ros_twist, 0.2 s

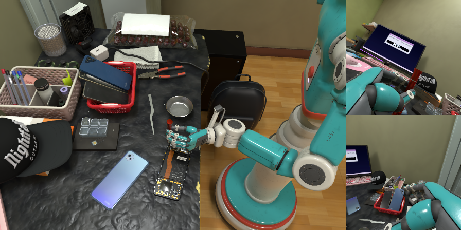R 422 -95 344, -5 79 -61, 99 10 5, 63, tips 10 -8 81, 14 69 82, 3 70 83, -8 70 80, -19 69 68. L 391 236 94, 99 -12 2, -11 -96 -26, 6, tips 13 -25 81, 13 -42 84, 2 -40 83, -8 -39 81, -14 -26 40. Camera 300 585 632, 15 -59 -80, -96 -27 2

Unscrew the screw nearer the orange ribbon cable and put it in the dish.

right_twist: {linear: {x: 0.000, y: 0.000, z: 0.000}, angular: {x: 0.00, y: 0.00, z: 0.00}}
right_gripper: {position: 0.063}
right_thumb: {thumb_x: 0.000, thumb_y: 0.000, thumb_z: 0.000}
right_index: {index_x: 0.000, index_y: 0.000, index_z: 0.000}
right_middle: {middle_x: 0.000, middle_y: 0.000, middle_z: 0.000}
right_ring: {ring_x: 0.000, ring_y: 0.000, ring_z: 0.000}
right_little: {little_x: 0.000, little_y: 0.000, little_z: 0.000}
left_twist: {linear: {x: 0.002, y: -0.004, z: 0.000}, angular: {x: 0.00, y: 0.01, z: 0.63}}
left_gripper: {position: 0.000}
left_thumb: {thumb_x: 0.000, thumb_y: 0.000, thumb_z: 0.000}
left_index: {index_x: 0.000, index_y: 0.000, index_z: 0.000}
left_middle: {middle_x: 0.000, middle_y: 0.000, middle_z: 0.000}
left_ring: {ring_x: 0.000, ring_y: 0.000, ring_z: 0.000}
left_little: {little_x: 0.000, little_y: 0.000, little_z: 0.000}
